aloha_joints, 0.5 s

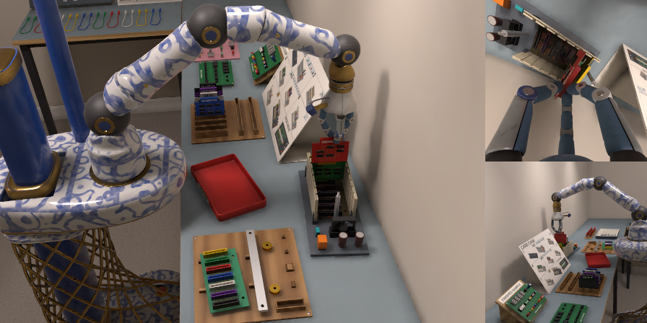R joints 1 46 3 66 -2 68 -83, 640 9 201, 0 0 -100, 8 100 0, 5, tips 0 -13 146, 7 6 144, -7 6 144. Torso joints 575. Base. Camera 320 -1063 1003, 5 78 -63, 100 -9 -3
[0.017, 0.795, 0.058, 1.160, -0.044, 1.186, -1.452, 0.04, 0.000, -0.013, 0.146, 0.007, 0.006, 0.144, -0.007, 0.006, 0.144, 0.575, 0.000, 0.000, 0.000]

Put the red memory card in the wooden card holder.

[-0.130, 0.577, 0.079, 1.432, -0.065, 1.144, -1.287, 0.00, 0.000, -0.004, 0.142, 0.000, 0.000, 0.140, 0.001, 0.000, 0.140, 0.575, 0.000, 0.000, 0.000]
